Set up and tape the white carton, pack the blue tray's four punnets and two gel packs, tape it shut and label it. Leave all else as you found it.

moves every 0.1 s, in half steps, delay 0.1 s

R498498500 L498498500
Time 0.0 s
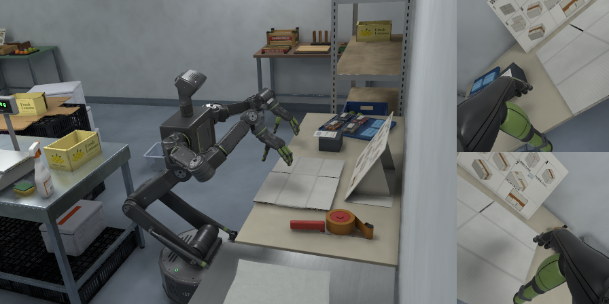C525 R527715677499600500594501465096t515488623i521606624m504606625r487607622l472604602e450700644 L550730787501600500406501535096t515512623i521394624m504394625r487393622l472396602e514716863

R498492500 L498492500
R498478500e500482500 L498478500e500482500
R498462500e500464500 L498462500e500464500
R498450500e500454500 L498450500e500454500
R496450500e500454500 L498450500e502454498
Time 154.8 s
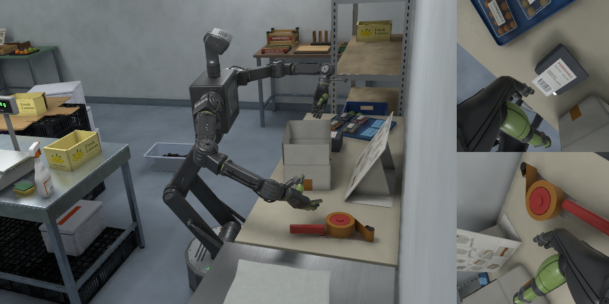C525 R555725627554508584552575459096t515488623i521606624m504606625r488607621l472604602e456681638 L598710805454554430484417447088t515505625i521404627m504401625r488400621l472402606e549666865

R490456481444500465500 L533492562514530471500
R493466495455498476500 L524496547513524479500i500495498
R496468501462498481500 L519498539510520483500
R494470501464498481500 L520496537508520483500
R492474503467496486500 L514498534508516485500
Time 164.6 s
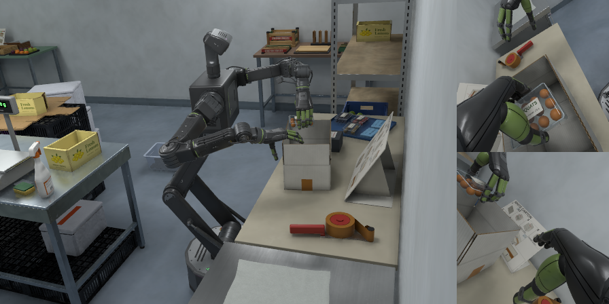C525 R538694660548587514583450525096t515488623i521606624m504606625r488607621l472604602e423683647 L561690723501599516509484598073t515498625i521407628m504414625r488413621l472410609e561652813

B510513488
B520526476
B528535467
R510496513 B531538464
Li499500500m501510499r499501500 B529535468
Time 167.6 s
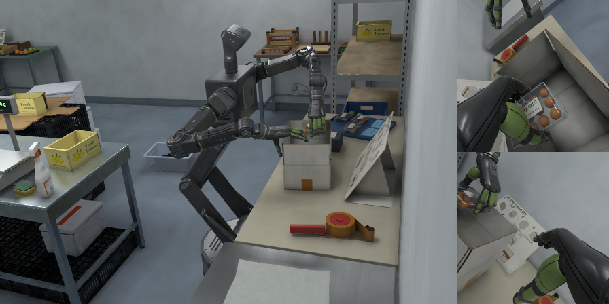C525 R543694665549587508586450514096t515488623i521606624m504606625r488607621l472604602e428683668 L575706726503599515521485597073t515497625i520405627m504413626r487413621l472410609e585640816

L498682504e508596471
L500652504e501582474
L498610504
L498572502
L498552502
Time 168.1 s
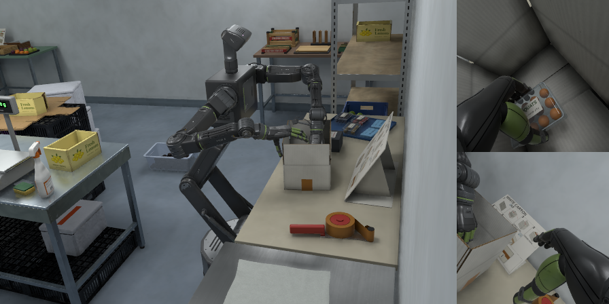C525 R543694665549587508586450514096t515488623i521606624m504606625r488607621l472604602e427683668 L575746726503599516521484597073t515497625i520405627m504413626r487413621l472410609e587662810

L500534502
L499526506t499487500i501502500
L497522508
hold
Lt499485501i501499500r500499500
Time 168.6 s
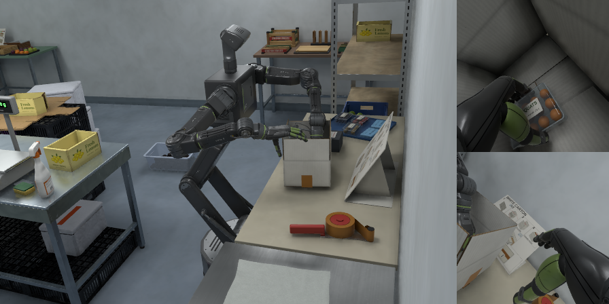C525 R543694665549587508585450514096t515488623i521606624m504606625r488607621l472604602e428683668 L575751724504599513520486597073t514499624i520407628m504414626r487413621l472410609e586668809

hold
L497518512t500489501m500507499
Lt500497500i500501500m500503500r500501500
L495516511t500502500i500499500m500500499r500499500l500499500
Lt500503500i500498500m500499500l500498499
L497510512
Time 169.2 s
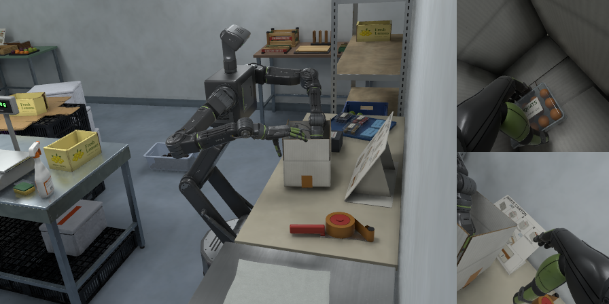C525 R543694665549587508586450514096t515488623i521606624m504606625r488607621l472604602e428683668 L575751724504599513520486597075t514500625i520406628m504412626r487412621l472410609e586668809

L497488512r500499500
L497456510e503464504
L498406504i500501500e503434508
L500360502i500503501e502418516
L498322502t500501500i500501500m500493500r500493500l499493498e497404524
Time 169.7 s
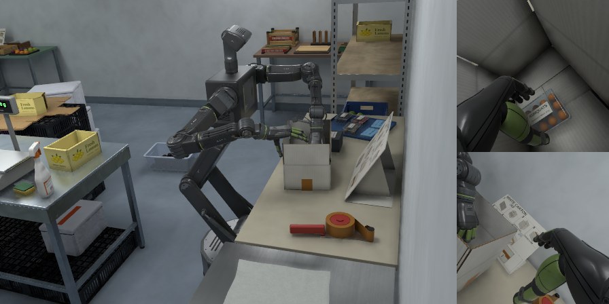C525 R544694665549587508586450514096t515488623i521606624m504606625r488607621l472604602e428683668 L575737726503599515521485597076t514501625i520408628m504412626r487411621l473412609e587660811

L498308504i500495498m500492499r500492500e489404523
L498332504i500497498l499493497e486422516
L504372513502498500500i500497498l500495498e488444517
L532416548500486500500t501500500e498460552
L563446592496470500500i500498499e504470601
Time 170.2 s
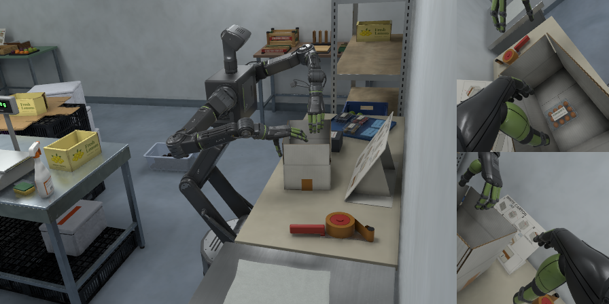C525 R543694665549587508586450514096t515488623i521606624m504606625r488607621l472604602e428683668 L576696728504599515519485597082t514502625i521406626m504404625r487403621l473405607e584638817

L590464638494458499500e498480645
L605474664494450497500e486492664
L603488664494450497500e475508652
L595504649496454498500e470520629
L588534636496458498500e469534609
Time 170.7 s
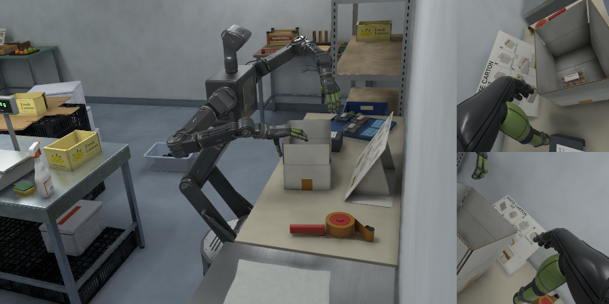C525 R543694666549587508586450514096t515488623i521606624m504606625r488607621l472604602e428683668 L601689766500600509478491597083t515502625i521404625m504404625r487403621l473403606e582634855

L585558629496460498500e468544595
L579570625496462500500e468548581
L580574623496462498500e467546569
L578578620496462498500e469546557
L576580620496464498500e475544543
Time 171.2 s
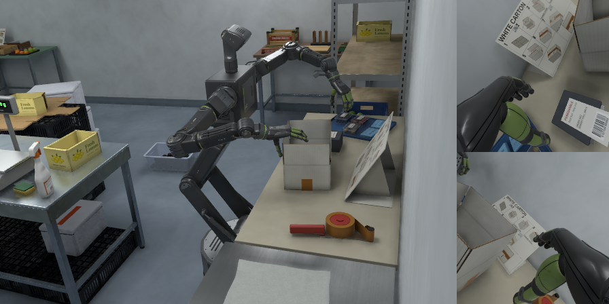C525 R543694665549587508586450514096t515488623i521606624m504606625r488607621l472604602e427683668 L624706800499600505443495582083t515502625i521404625m504404625r487403621l473403606e572646880

L572584616496466498500e480540532
L573588614496464498500e485534522
L571596611496464498500
L564594603497468496500
L539558563499480496500
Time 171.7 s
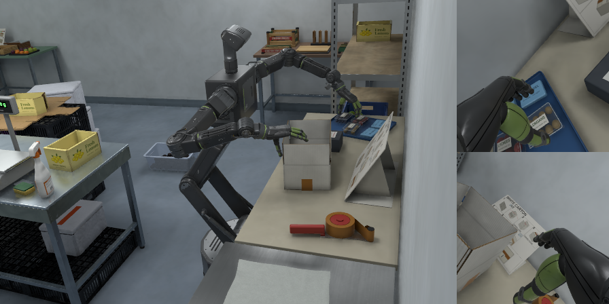C525 R543694666549587508586450514096t515488623i521606624m504606625r488607621l472604602e428683668 L644730831499600500419499559083t515502625i521404625m504404625r487403621l473403606e568657888

L513518522
hold
hold
hold
hold
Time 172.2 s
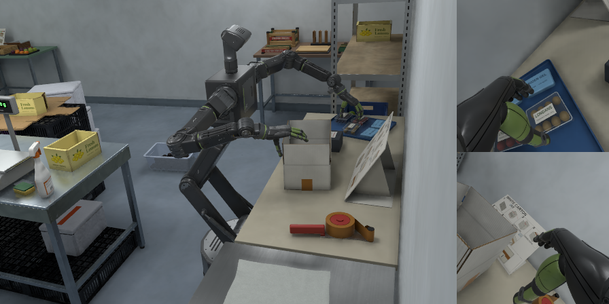C525 R543694665549587508586450514096t515488623i521606624m504606625r488607621l472604602e428683668 L647735836500600500416500554083t515502625i521404625m504404625r487403621l473403606e568660888

L500498500
L500498498
hold
hold
hold
L504536499500502500500t500503500i500497500m500498500r500498500l500498499
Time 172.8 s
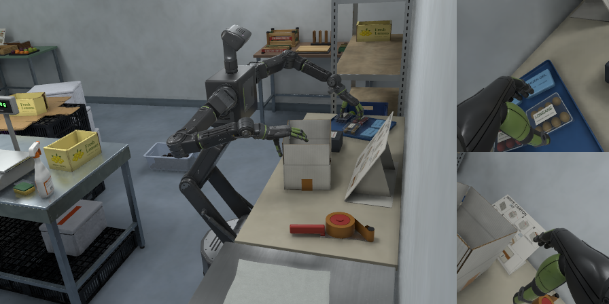C525 R543694665549587508586450514096t515488623i521606624m504606625r488607621l472604602e428683668 L647735836500600500416500555083t515502625i521404625m504404625r487403621l473403606e568660888

L509574495
L506580497
L502560498e517522480
L498540500e512514485
L498524502e507512491
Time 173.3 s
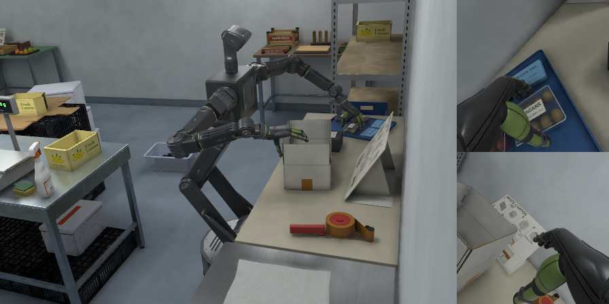C525 R544694665549587508586450514096t515488623i521606624m504606625r488607621l472604602e428684668 L649752835500600500417500555088t515505625i521401625m504402625r487402621l473403606e573666883

L498510502e502506496
Le500498498
hold
hold
hold
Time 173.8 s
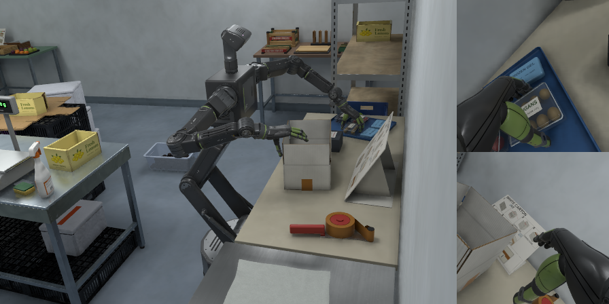C525 R543694666549587508586450514096t515488623i521606624m504606625r488607621l472604602e428683668 L649754835500600500417500555088t515505625i521401625m504402625r487401621l473403606e573667882

hold
L498496502
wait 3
Lt500496500i500505500m500505500r500505500l500505502
hold
Lt500496500i500505500m500505500r500505500l500505502
Lt500497500i500505500m500505500r500505500l499500500
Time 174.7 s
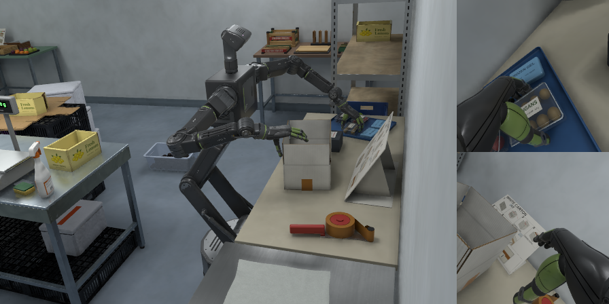C525 R543694665549587508586450514096t515488623i521606624m504606625r488607621l472604602e428683668 L649754835500600500417500555080t515501625i521406625m504406625r487406621l473409608e573667882

Lt500496500i500505500m500505500r500505500
Li500505500m500505500r500505500
Lt500502500i500505500m500505500r500505500
Li501505500m500505500r500505500
Lt500495500i500502500m500501500r500505500l499500500
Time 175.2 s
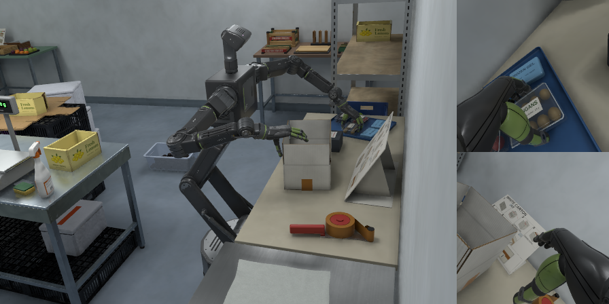C525 R543694665549587508586450514096t515488623i521606624m504606625r488607621l472604602e428683668 L649754835500600500417500555073t515501625i521413625m504413625r487413621l473410609e573667882

Lt500485500i500503500
Lt500478500i500505500m500501500r500502500
Li500507500m500503500l500499500
L498480502t499481500i500510500m500506500r501503500
L500450502m500506499
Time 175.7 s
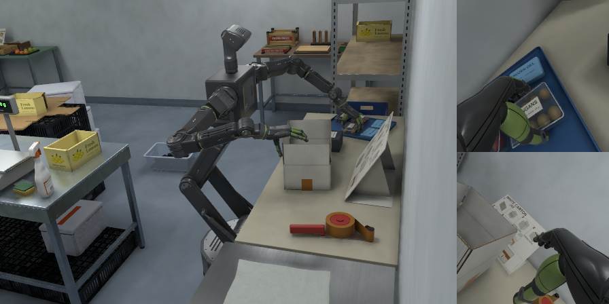C525 R543694665549587508586450514096t515488623i521606624m504606625r488607621l472604602e428683668 L648754835500600500417500555069t516497625i521413625m504413625r487414622l472410609e573667882

L498426498500502500500
L495416493
L485414478500506500500
L470410452500512500500e489464511
L455408424500520502500
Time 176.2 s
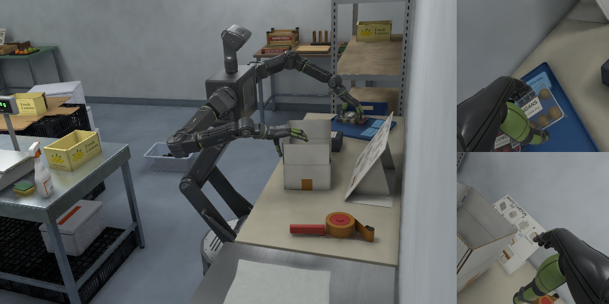C525 R543694666549587508586450514096t515488623i521606624m504606625r488607621l472604602e428683668 L646734832501600500419501558069t516497625i521413625m504413625r487414622l472410609e569660887

L440408400500526502500
L428406380500530500500
L421406369500534500500e520458468
L416410365500536502500e530452449
L416416365500536502500e534452438
